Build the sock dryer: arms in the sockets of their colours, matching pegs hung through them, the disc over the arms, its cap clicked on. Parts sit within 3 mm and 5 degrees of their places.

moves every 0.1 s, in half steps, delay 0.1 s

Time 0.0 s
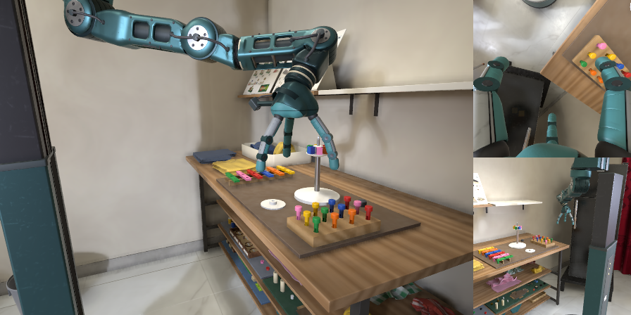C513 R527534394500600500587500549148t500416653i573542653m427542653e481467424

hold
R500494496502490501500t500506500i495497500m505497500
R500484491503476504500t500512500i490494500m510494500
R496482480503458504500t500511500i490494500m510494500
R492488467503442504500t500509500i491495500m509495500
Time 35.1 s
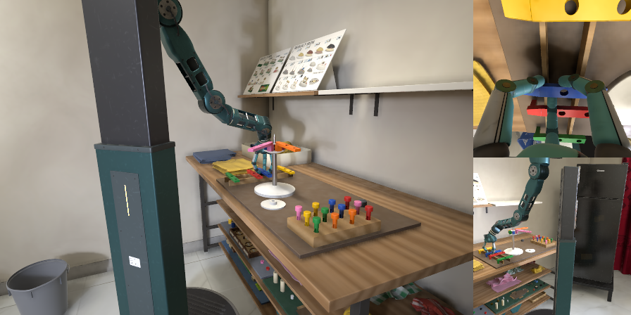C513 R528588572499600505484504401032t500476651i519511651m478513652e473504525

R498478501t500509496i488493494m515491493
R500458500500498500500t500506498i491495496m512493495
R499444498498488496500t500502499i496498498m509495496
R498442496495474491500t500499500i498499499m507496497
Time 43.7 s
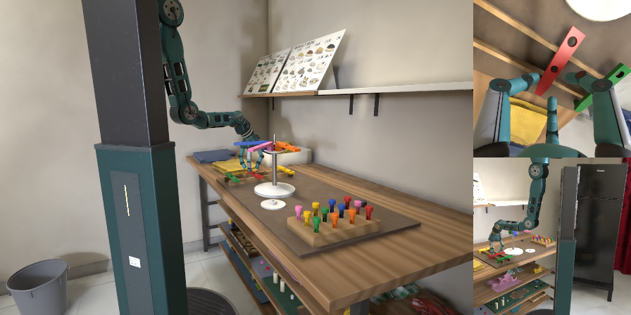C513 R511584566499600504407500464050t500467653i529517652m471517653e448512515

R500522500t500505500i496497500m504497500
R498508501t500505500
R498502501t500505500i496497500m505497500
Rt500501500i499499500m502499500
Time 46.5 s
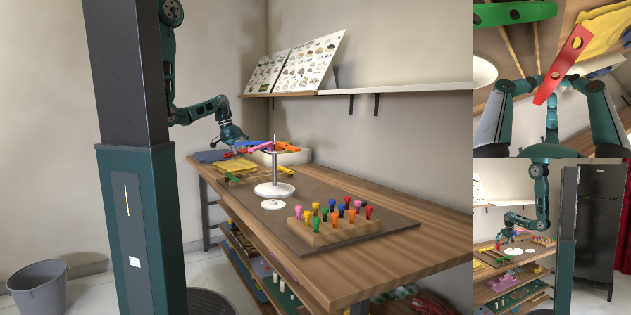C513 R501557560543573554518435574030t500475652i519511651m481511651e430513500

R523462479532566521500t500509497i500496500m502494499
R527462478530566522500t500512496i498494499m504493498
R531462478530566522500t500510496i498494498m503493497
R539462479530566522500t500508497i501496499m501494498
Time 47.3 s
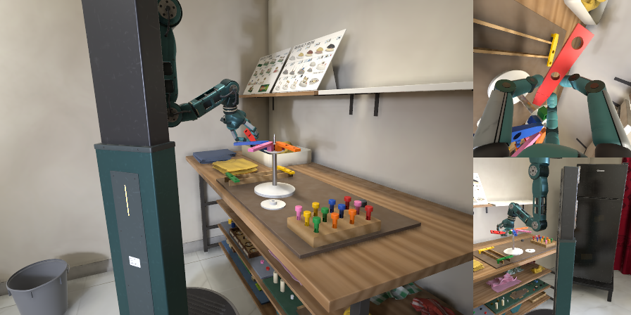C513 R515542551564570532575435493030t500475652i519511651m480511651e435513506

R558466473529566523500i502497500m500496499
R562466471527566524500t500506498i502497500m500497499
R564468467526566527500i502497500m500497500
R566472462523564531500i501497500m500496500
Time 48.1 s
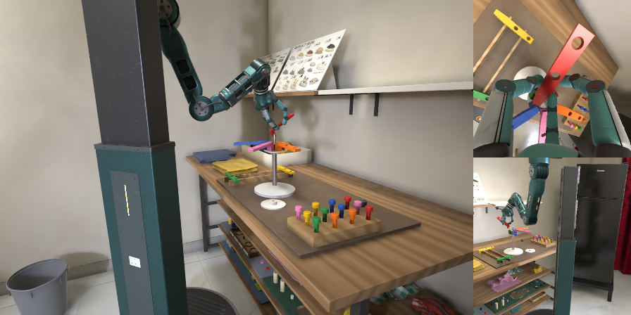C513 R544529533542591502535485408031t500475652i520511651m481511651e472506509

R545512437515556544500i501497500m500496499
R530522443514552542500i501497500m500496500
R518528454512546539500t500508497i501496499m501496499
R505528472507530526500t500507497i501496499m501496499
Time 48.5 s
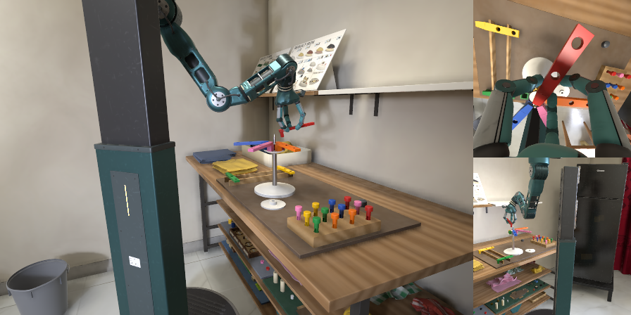C513 R552532520510600502497502400031t500475652i520511651m480511651e485499504

R500526488502516512500t500506498i501497500m500496499
R499516498i501497500m500496499
Rt500509497i499496500m502495499
Ri499495499m502495499
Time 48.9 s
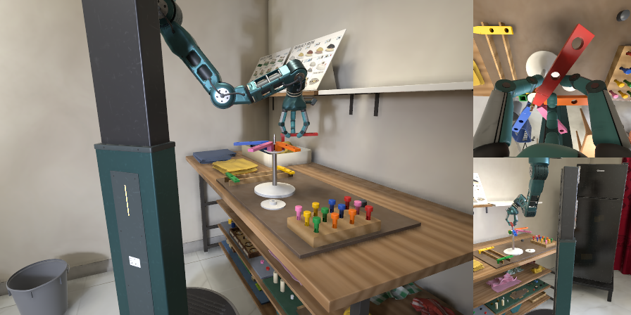C513 R552537518500600503485503401031t500475652i520511651m480511651e486498503

Rt500507497i500496499m501495499
Rt500506498i502497500m500496500
R498502501499500498500t500505498i502498500m499497499
R496504500i502498500m499497499
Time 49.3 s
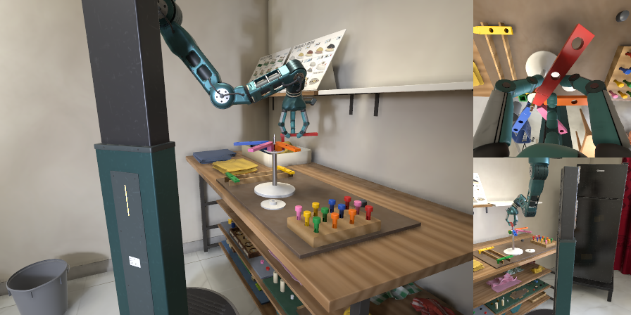C513 R552537518501600503485503401031t500475652i520511651m480511652e485498503

R496508502499500498500t500504498i502498500m499498499
R498512501t500507497i500497499m501497499
R500516500t500509496i497495498m503495498
R500516500t500511496i494493497m507492497
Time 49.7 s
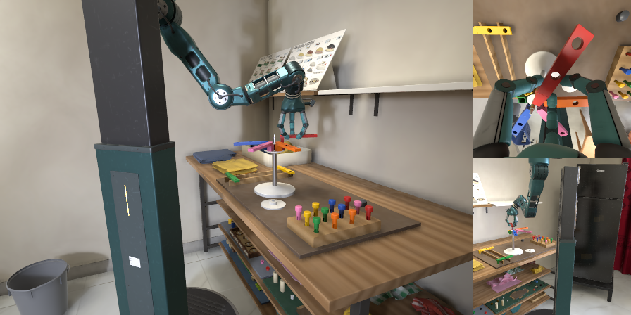C513 R551539518502600503485503401031t500475652i520512651m480511651e484499503

Rt500512495i493492496m508491496
R500502500t500511496i489494495m511494495
Ri491494495
Rt500510497i492496497m508495497
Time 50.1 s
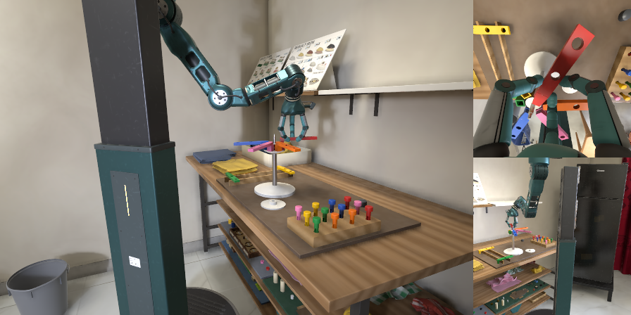C513 R552541518502600503485503401028t500475652i518510650m482510650e484499503

R500502500t500510497i495497498m506497498
R500510500t500509497i496498499m504498499
R500520500t500507498i498499499m502499499
R500516500t500502499i499499499m501499499
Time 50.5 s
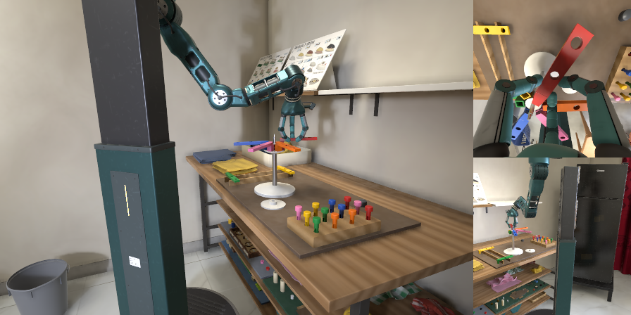C513 R552542518502600503485503401027t500474653i517510650m483510650e484500503

R500506500t500499500i500500499m500500499
Rt500499500i501500500m499500500
Rt500499500i502501500m498501500
R498500501t500498499i502501500m498501500
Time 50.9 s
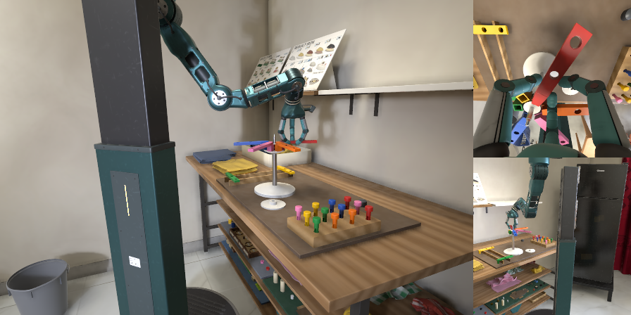C513 R552544518502600503485503401030t500472653i518510650m482510650e483500503

Rt500495500i506504501m493504501
Rt500494500i508504502m490506502
R500500500t500497500i507504502
Ri505503501
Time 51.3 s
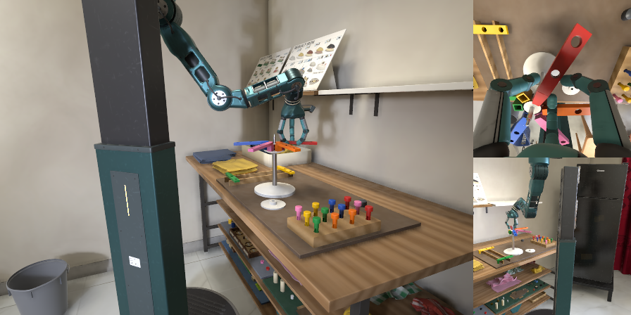C513 R551544518502600503485503401044t500466653i524514651m475514651e483500503

Ri503502501m496502501
Rm496502501
Rm495503501
Rm495503502
hold
Rm494503502
R497498499
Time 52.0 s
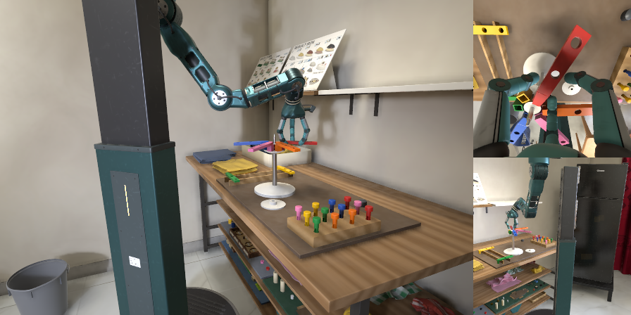C513 R552544518502600503485503401048t500466652i528516653m473516652e483500503

R497478499
R496458505m494503501
R491448530499490498500m499501500
R480454559497480499500m502499499
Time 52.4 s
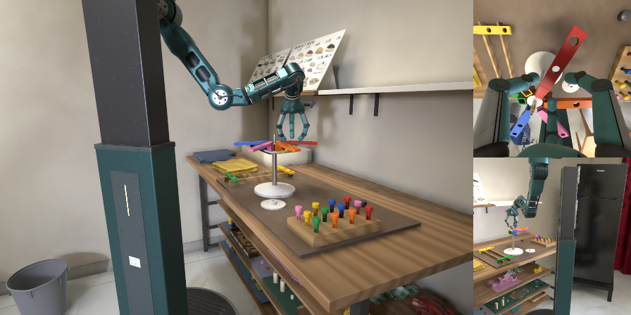C513 R551536520502600502488503401052t500466652i528516653m468519654e484499504

R462482577497474499500m503498499
R445510582498470501500
R429530570498470501500
R420540555498470501500
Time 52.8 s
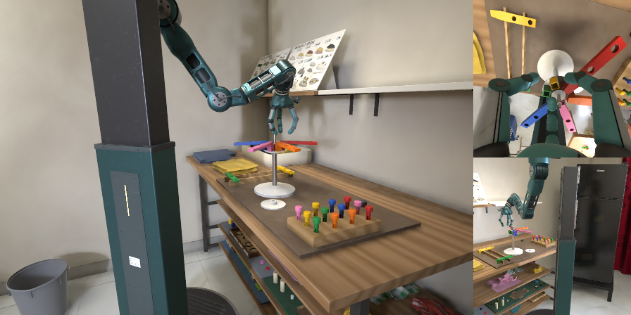C513 R539537537502600500510500400050t500466652i528516653m470517653e478503511

R416548543499468503500
R415552537501468502500
R416554534501468502500
R415556532499468503500
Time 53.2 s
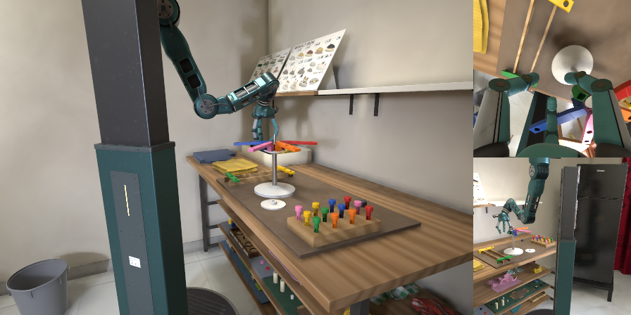C513 R521548545501600500533500406050t500466652i528516653m470517653e464509513

R413556529499468503500
R415556528501468502500
R416558525501468502500
R417562523501468502500
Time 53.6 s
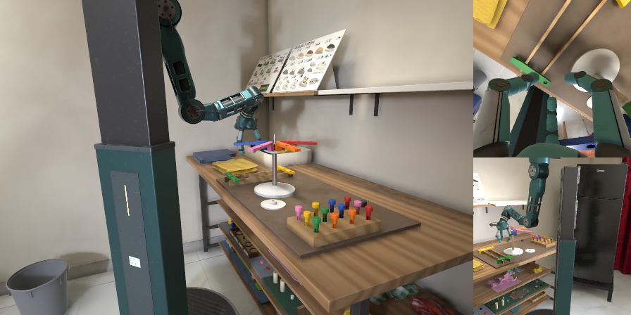C513 R504559551500600500553500415050t500466652i528516653m470517653e454511513

R423564521501466502500
R431564519500468500500
R448558513500472500500
R467546507500478500500
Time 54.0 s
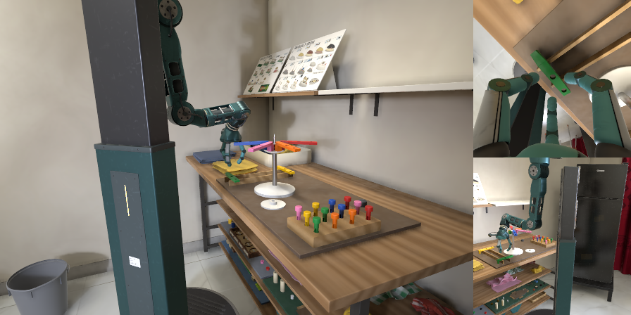C513 R487575556500600499574500433050t500466652i528516653m470517653e443513510

R486524503500488500500
R498508501
hold
hold
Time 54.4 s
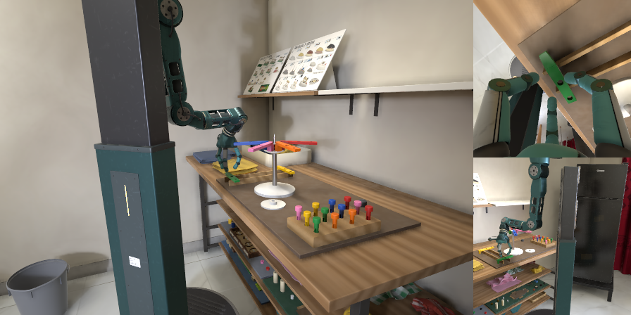C513 R485578556500600499577500437050t500466652i528516653m470517653e443513510

hold
hold
R500520500505500502500
R501540497511498503500
R501544497508498502500
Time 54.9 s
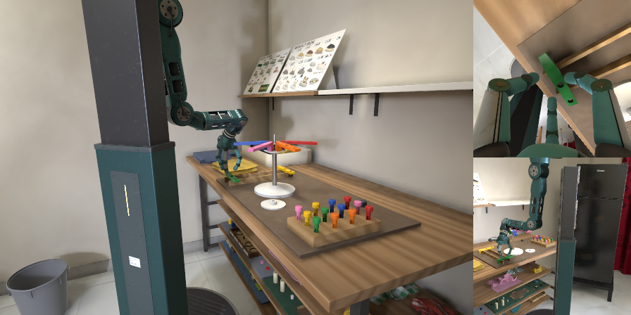C513 R485582556499600503578503437050t500466652i528516653m470517653e444513510

R502538499t500503500i497498500m503498500
R501524502t500505500i495497500m505497500
R500508500t500505500
Rt500505500i496498500m505497500
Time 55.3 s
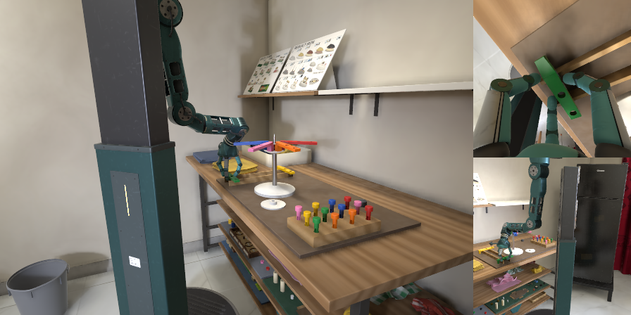C513 R485588556499600505578504437042t500471652i524514653m474515653e445513511

Rt500503499i496498498m504497498
R500500500t500512496i485491494m515491494
Rt500502499i497498499m503498499
Rt500507498i490494496m508495497
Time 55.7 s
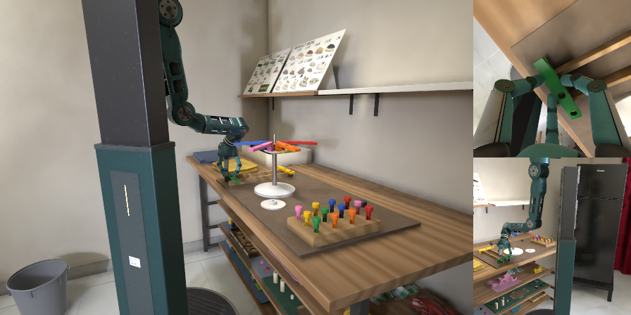C513 R485588556499600505578504437031t500476651i522513652m481511651e445513511

R500496500t500511496i482489491m512493495
R500476500m512493494
R500454500500498500500t500507497i485491493m510494495
R502444499503486494500t500503498i489494495m506497497
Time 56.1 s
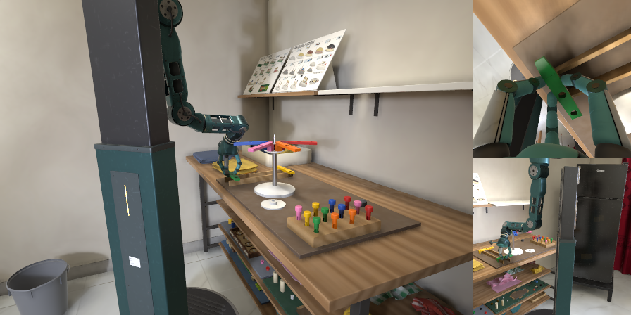C513 R485582556499600505578504438027t500480650i522513652m483510650e444513510

R504444500506472485500t500500499i492495497m502499499
R513460502507454476500t500499501i494496498m501500500
R520480503510440467500
R525490505510434465500t500501500i491495497m503498499
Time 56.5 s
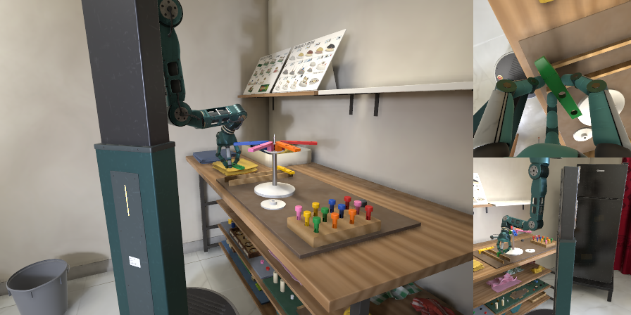C513 R488574556514598513594491467029t500478651i523513652m482510651e441513509

R531494503508434464500i492495497m503499499
R536492503507432462500t500499500i494496498m501500500
R539490504505432463500t500498500i495497498m499501500
R541484505501432465500t500498501i496498499
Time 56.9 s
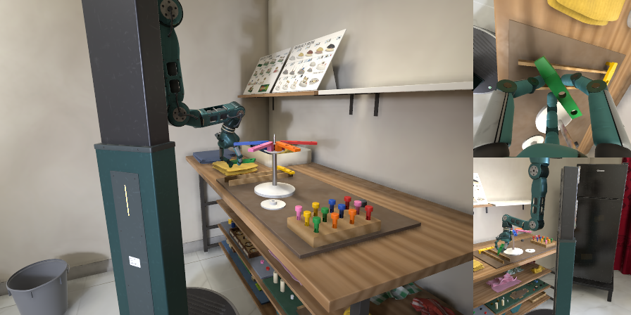C513 R497572558529591530593465515030t500477651i523513653m482511651e440513508

R544478506500430466500
R545470503496430468500t500501500i493496497m502499499
R546464500492430468500t500503499i492495497m503498499
R544456497488430470500t500502499i493496497
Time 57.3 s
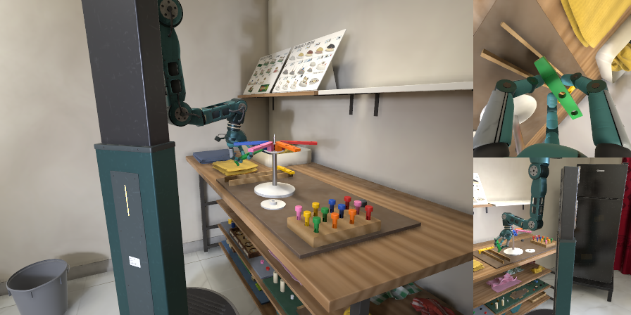C513 R507565558531584544561447558031t500477651i522513652m481511651e443513510

R542452493486430471500m502499499
R544446490483428473500i494497498
R543442483478430476500t500501500m501499500
R542438477475432479500i493496497m502499499
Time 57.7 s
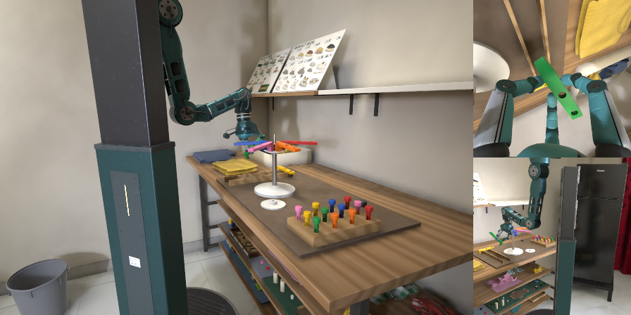C513 R516553556523585548511449585031t500477651i522513652m481511651e449512513

R542436473470430482500t500502499
R539436467466432487500t500501499
R534438466461434491500i494497498m501499500
R528444464458436498500i493496497m502499499
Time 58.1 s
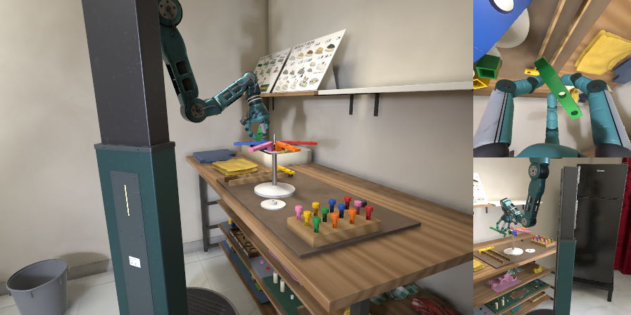C513 R524540548510593534461472588031t500477651i522513652m481511651e459510517

R525454466455438502500t500504499i491495496m505497498
R518476470457442505500t500505499i490494496m506496498
R512500475463450507500t500505498i489494495m506496497
R506514485475468504500i490494496m505497498
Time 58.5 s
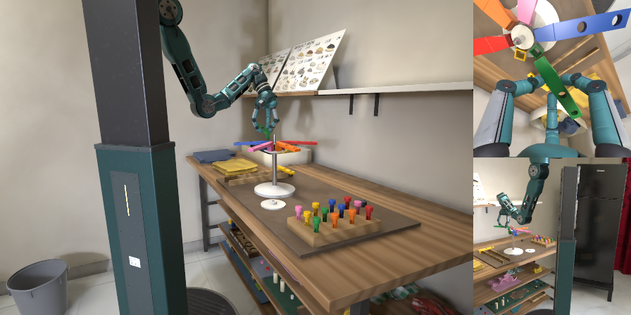C513 R529534541498600505427495568029t500478651i522513652m482510651e466507522

R501520493488484502500t500502499i492495497m503498499
R498514496t500501500i493496497m502499499
R499504498500498500500
R500500500t500501500m502499499
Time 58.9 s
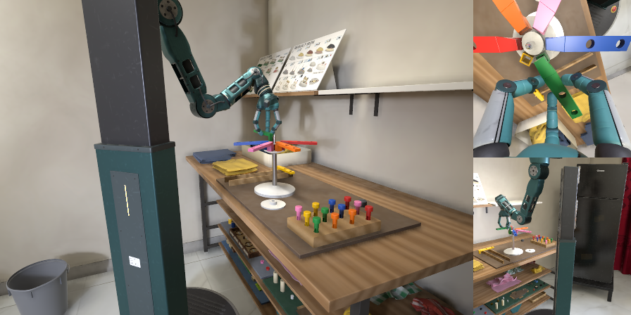C513 R529537540497600499422498562030t500478651i522513652m482510651e465507522

R500500500500500500500i494496498m501499500
R501500502t500500499
R502502504498502501500t500499500i495497498m501500500
R505502504496504502500
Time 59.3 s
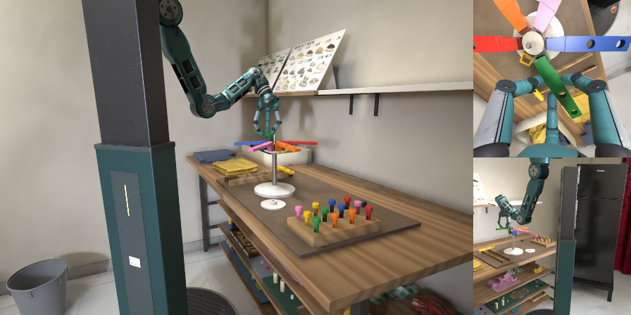C513 R529537540497600499422498562031t500477651i523513652m481511651e465507522

Rt500501500i493496497m502499499
Rt500503499i492495497m503498498
R500506500
R500512500
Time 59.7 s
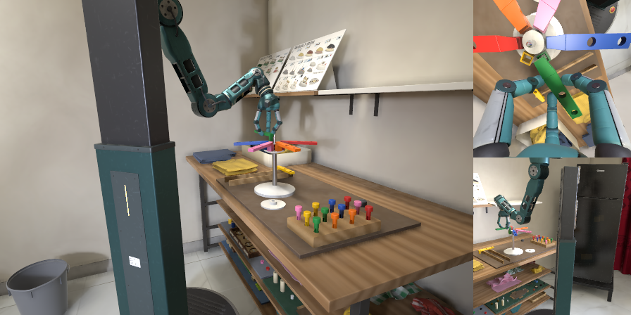C513 R529538540496600498423498563030t500477651i522513652m482510650e466507523

R499516498
R499516498m503498499
R500510500i491495496
hold
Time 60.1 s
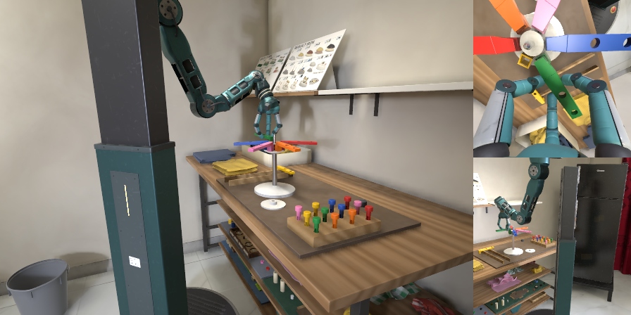C513 R529541540496600498423498563030t500478651i522513652m482510650e465507522

hold
R498510501
R498518501i492495497
R500516500t500499500i495497498m500500499
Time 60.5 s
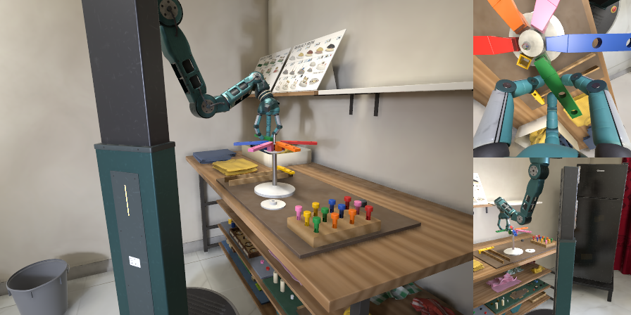C513 R529543540496600497423498563030t500478651i522513652m482510651e464507522

Rt500493501i502501499m494503501
Rt500490502i506503500m490506502
Rt500490501i506504500m490506502
Rt500495501
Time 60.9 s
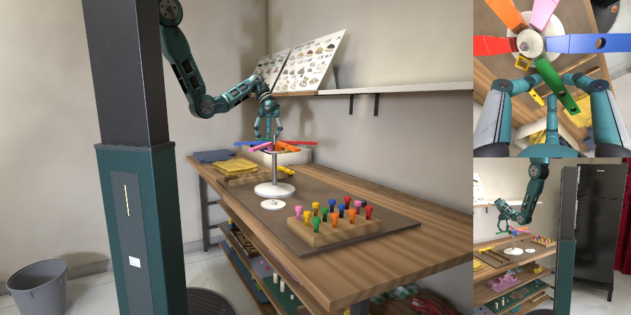C513 R529544540496600498423498563045t500468652i527515652m474515652e464508522

R500500500
hold
hold
R500476500
R500450500
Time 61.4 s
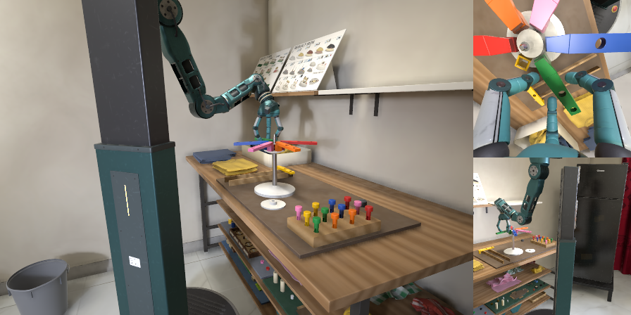C513 R529543540496600498423498563050t500467653i529517652m471517652e465507522

R500442500
R500448500
R500468500
hold
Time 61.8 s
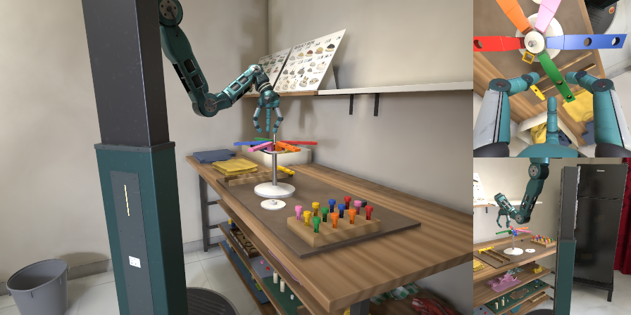C513 R529531540496600498423499563051t500467653i529517652m471517652e468506524

hold
R500500500
B500500501
B502500506
B505500517
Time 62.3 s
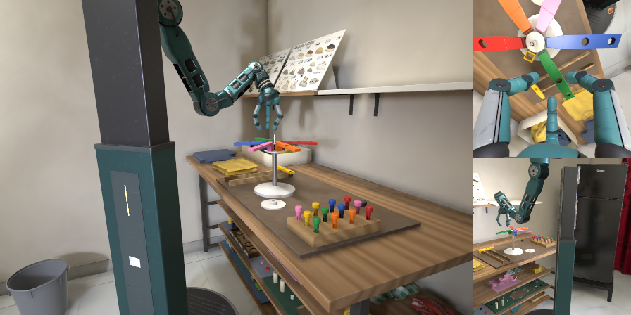C513 R529531540496600498423498563051t500467653i529517652m471517652e468506524

B509500529
R498500505 B512500538
R499500507 B515500546
B517501554
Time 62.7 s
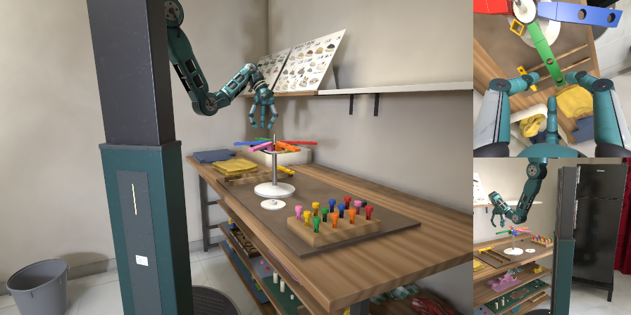C513 R524531555496600497416498554051t500467653i529517652m471517652e466506531

B519501561
R498500501 B520501566
B521501569
B521501570
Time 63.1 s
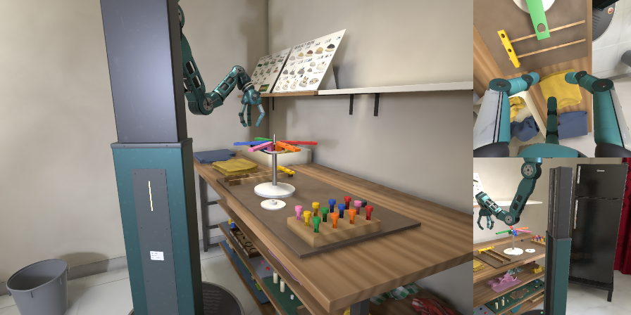C513 R509531586497600496406498533051t500467653i529517652m471517652e457506550

B521501570
B520501566
B518501562
B515501554
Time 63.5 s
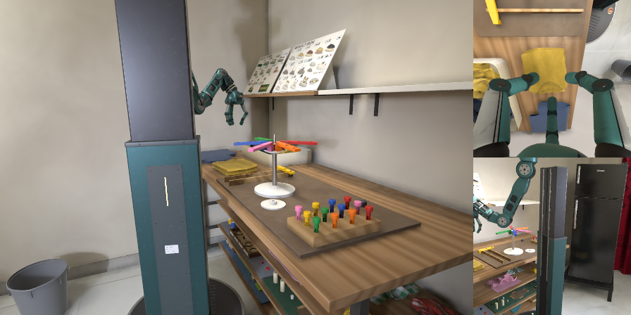C513 R489531610498600496401498512051t500467653i529517652m471517652e446506563

R500500498500500500500 B513501547
B511500538
R502498498 B508500528
B504500517
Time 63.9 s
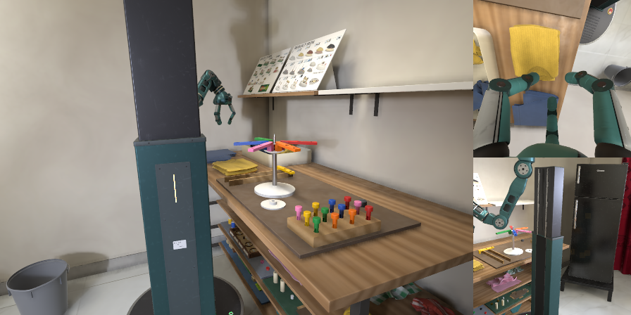C513 R476531621499600495400499500051t500467653i529517652m471517652e439506569

B501500506
R503500496 B501500495
B504500484
B508500472
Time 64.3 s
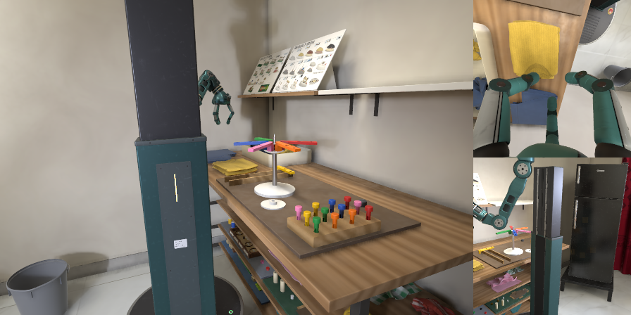C513 R476531621499600495400499500051t500467653i529517652m471517652e439506570

R502500502 B512500460
B514499449
B516499439
R502500500500502500500 B518499432
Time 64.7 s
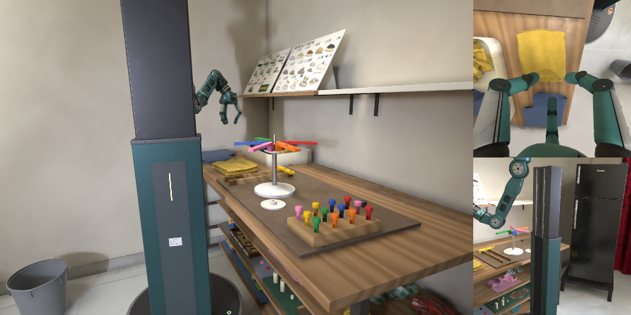C513 R490531620498600495401499515051t500467653i529517652m471517652e446506574

B521499426
B522498420
B522498416
B523498415
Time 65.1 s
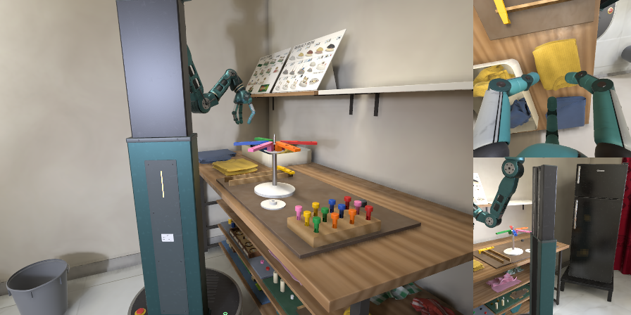C513 R510531613497600496407499537051t500467653i529517652m471517652e457505579

R502500498 B523498417
R501500498 B522498418
B521498421
B520498427
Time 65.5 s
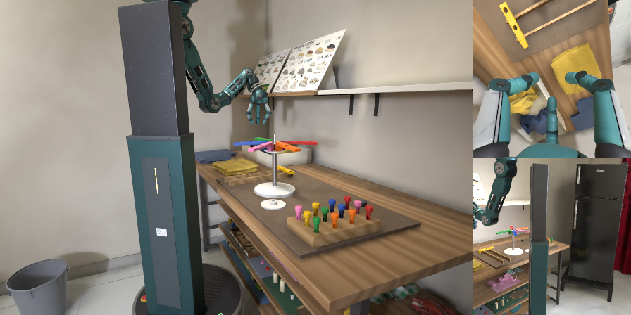C513 R527531603496600497417499555051t500467653i529517652m471517652e466505581

B519498433
B517498442
B514498452
R498500501 B511499462
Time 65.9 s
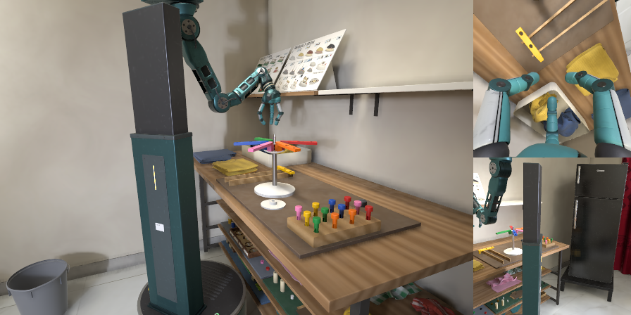C513 R541531590496600498430499571051t500467653i529517652m471517652e478505580

B508499472
B505499483
R497498500500498500500
hold
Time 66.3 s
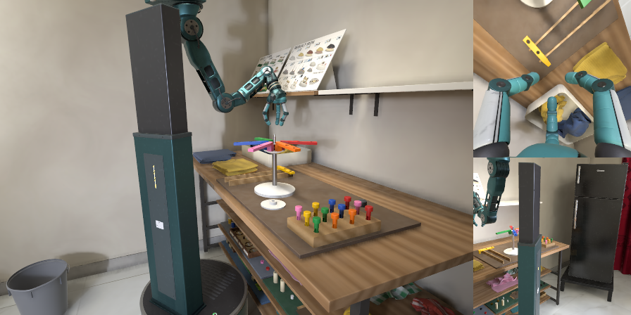C513 R544531586495600498434498575051t500467653i529517652m471517652e481506580

R498500501
hold
hold
hold
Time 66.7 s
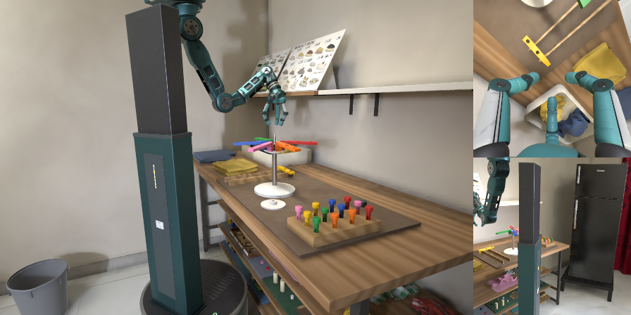C513 R544531586495600498434499575051t500467653i529517652m471517652e481506580

R500504500
R500518500e500518500
R500532500e501536502
R500538500e501542502
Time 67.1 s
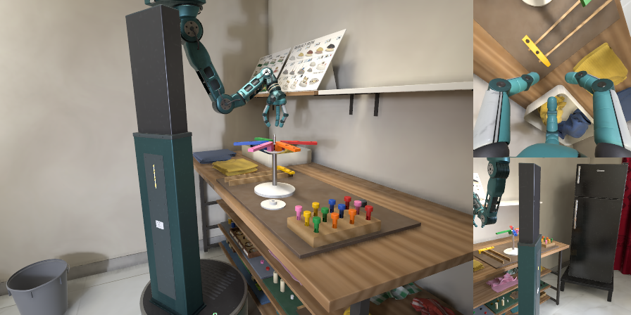C513 R544534586495600498434498575051t500467653i529517652m471517652e481507580

R500532500e500536500
R500520500e500520500
hold
hold
